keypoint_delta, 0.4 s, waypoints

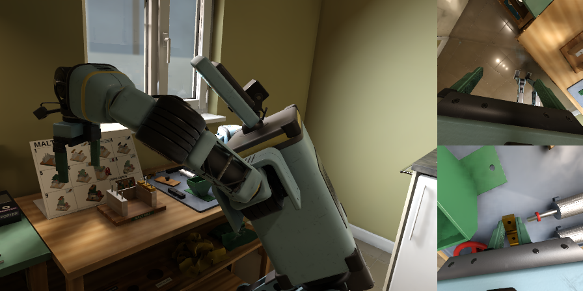R -18 609 1435, 0 100 0, -63 0 78, 24. L -317 289 719, 0 100 0, 23 0 97, 110. Base. Camera 627, 2 28 96, 100 -7 0

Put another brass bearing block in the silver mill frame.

R500477499497500504503500496 B500500500
